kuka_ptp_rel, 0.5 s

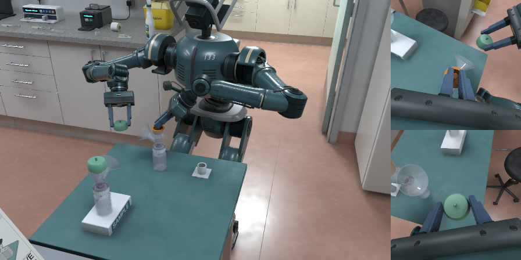R joints 56 59 -50 133 -118 72 32, 445 -154 142, 56 38 -74, 56 -83 0, 53. L joints 88 45 -78 117 -94 55 10, 456 25 192, 31 -65 -70, -90 -44 0, 11. Torso joints 314. Base. Camera 1380 645 796, -77 -40 -50, -46 89 0

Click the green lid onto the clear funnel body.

R: GRIP(38.2)
L: PTP_REL {A1 -0.21, A2 0.03, A3 -0.12, A4 0.02, A5 -0.27, A6 -0.24, A7 -0.01}
L: GRIP(30.2)
